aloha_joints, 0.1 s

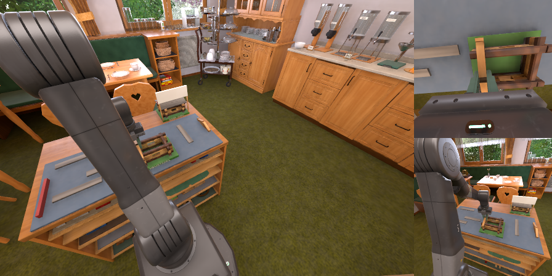R joints -7 28 96 0 55 8, 494 -9 871, 0 0 -100, -1 -100 0, 15. Torso joints 357. Base. Camera -100 -43 1402, 61 -38 -70, -53 -85 0
[-0.131, 0.492, 1.680, -0.002, 0.966, 0.138, 0.14, 0.357, 0.000, 0.000, 0.000]

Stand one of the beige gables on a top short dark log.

[-0.129, 0.494, 1.680, -0.002, 0.964, 0.136, 0.23, 0.356, 0.000, 0.000, 0.000]
